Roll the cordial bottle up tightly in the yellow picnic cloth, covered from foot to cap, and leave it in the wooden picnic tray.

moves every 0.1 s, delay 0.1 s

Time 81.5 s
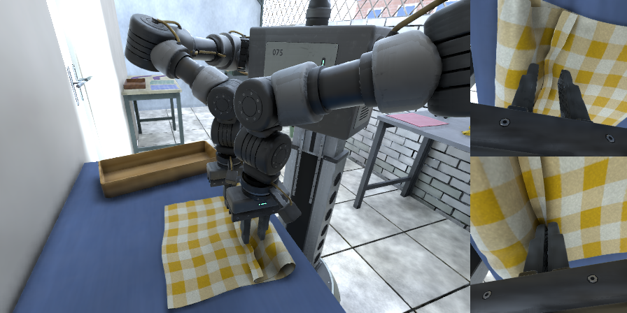C527 R498605382500600500405500470002e450505403 L512594344498600507405500470025e556502305

L516497537510500503500
R498502499 L515502534509500502500
R497501499500500500523 L512505527507500502500
R494500498 L506508515505500501500
R492497497 L501510505
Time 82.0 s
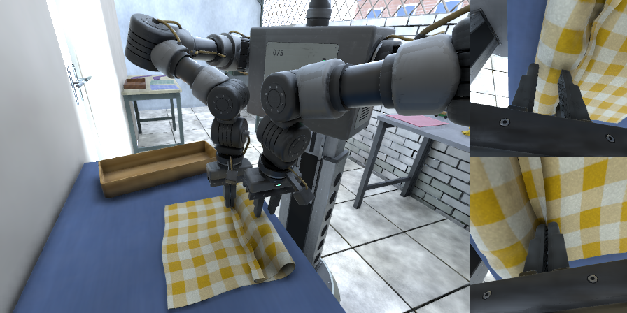C527 R498604382500600500405500470002e449505404 L519592361493597521405500470025e561505303

R493488496498500499500e496483506
R496478496496500498500
R499475497495500498500 L500504500
R501477498496500499500 L498504499
R508485498495500498500 L491504497
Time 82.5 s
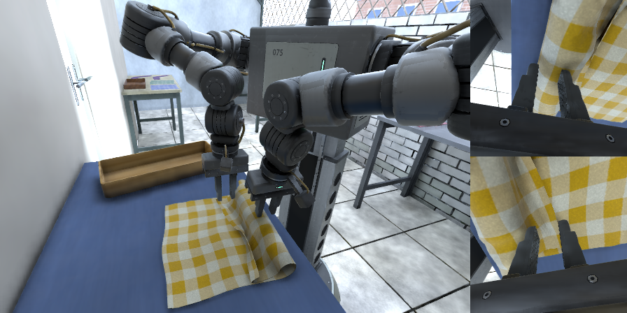C527 R496596381502600495405501470025e446497407 L520594362493597523405500470025e561507302

R516493498494500498500 L483504494
R520499499493500497500 L479504493e490496505
R522502499492500497500 L477505493
R522505500492500497500 L478503493
R519508499493500498500 L478502492
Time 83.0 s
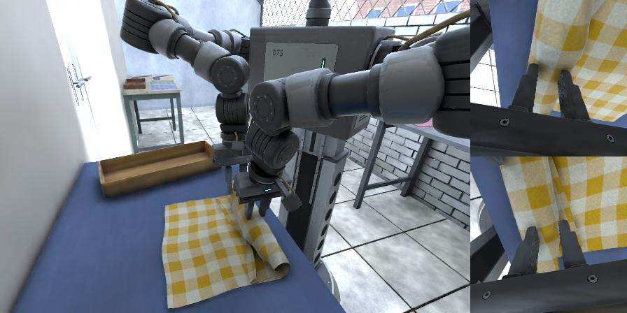C527 R504592380506598484405500470025e448496407 L512595360493597524405501470025e558507304

R504510497496500499500 L478502492
R488509494 L477502492
R477507492 L477499493
R476506493500500499500 L481496494
R477506493 L495495498
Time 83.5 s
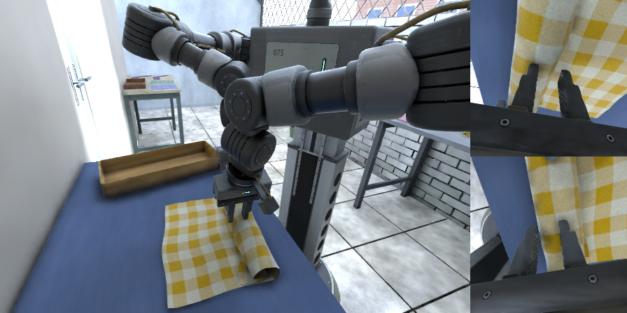C527 R505594379507597477404500470025e446500407 L502594357494597524405501470025e552506307

R479505493e486499513 L511496502
R479504492 L520501505
R477504492 L518506504
R476505492 L502510500
R475505492 L485510495
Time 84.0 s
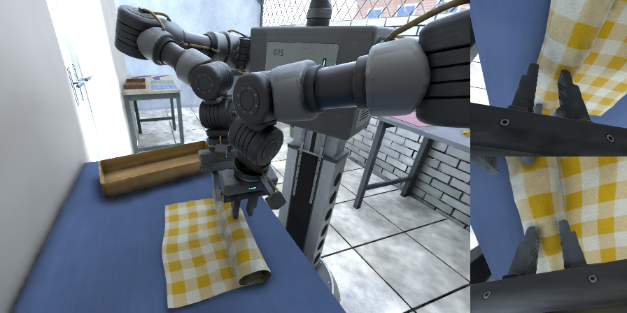C527 R494594375508597477405501470025e438500414 L506592358493597523405500470025e555506305

R477501493 L478507493
R482498494 L478504493e488496507
R497495498 L479505493
R511496503 L479505492
R519501505 L480504492
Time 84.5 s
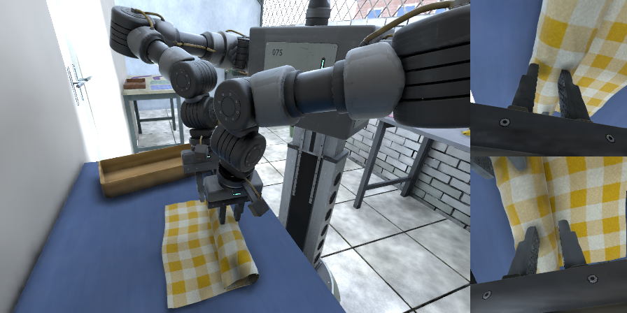C527 R486592373508597477404501470025e434499419 L497594356493597523405500470025e550506308

R517506505 L479503493
R503509500 L478502493
R487510496e495502505 L477502493
R478507493 L478500493
R476506493 L482496494
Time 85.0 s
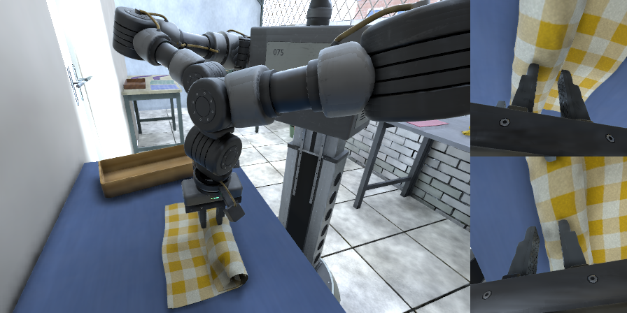C527 R490594374507597476404500470025e436500416 L487594352493597524405501470025e544506312

R477506493 L496494497
R480506493 L509495502
R488505495 L510498502
L504500500
R497505499
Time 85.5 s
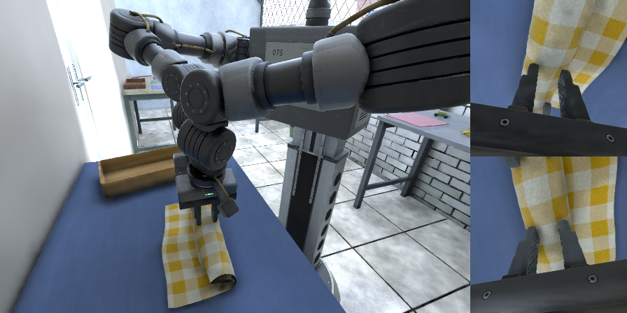C527 R480594371508597477405500470025e432501422 L486591352493597523405501470025e544505313

hold
hold
hold
R492505497 L508505502
R486504495 L514509504
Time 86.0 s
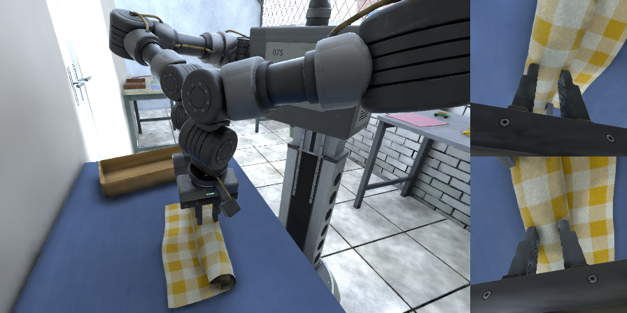C527 R480594371508597477404501470025e432501422 L486591352493597523405501470025e544505312

R482504494 L504510501
R482504493 L489509496
R481501493 L481507494
R484498495 L481506493
R496496498e501490501 L482506493e489497509
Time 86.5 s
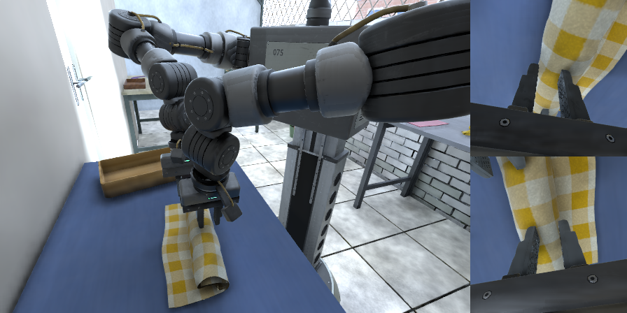C527 R473593369508597477404501470025e429501425 L486594352493597523405500470025e543507312

R509496502 L483507494
R516501504 L484506494
R514507503 L483505493
R502510499 L482504493
R489509496 L481502493
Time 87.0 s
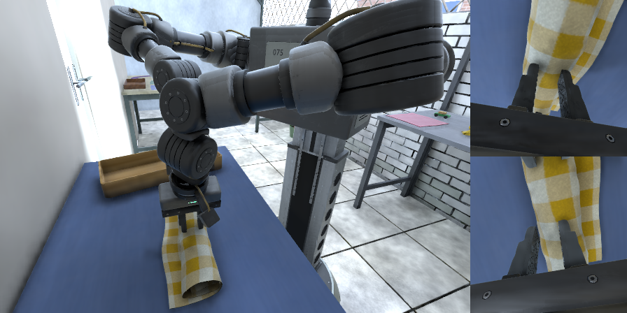C527 R476593370507597477404500470025e431499423 L477594349493597524405500470025e537507317

R482507494 L481499493
R481506494 L484496495
R481506494 L496494498
R482507494 L509496501
R482505494 L516502503
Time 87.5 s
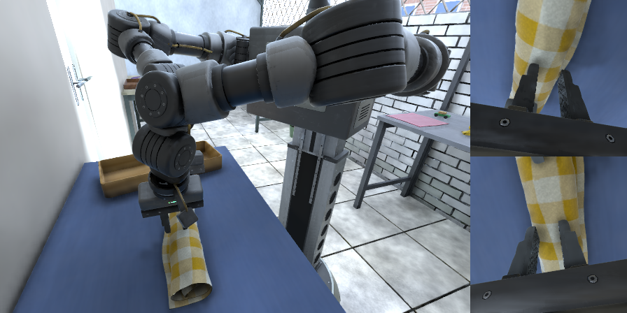C527 R469594368507597476404500470025e429501426 L470592347494597524405501470025e533505322

R482504493 L515507504
R480504493 L502510500
R480504493e498496504 L488510496
R480501493 L481508494
R484497494 L481505494
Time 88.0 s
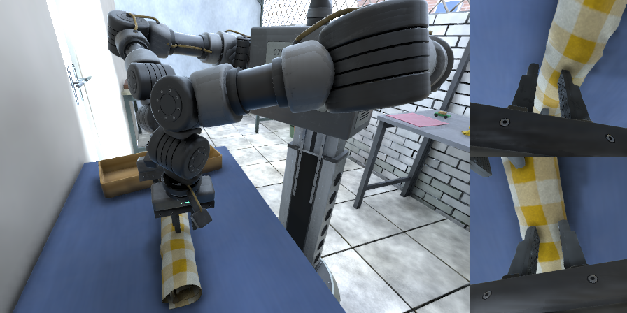C527 R461594365508597477404501470025e427501429 L474594348493597523405500470025e535507319

R496495498 L482505494
R508495502 L484506494
R508498502 L490506496
R503501500
hold
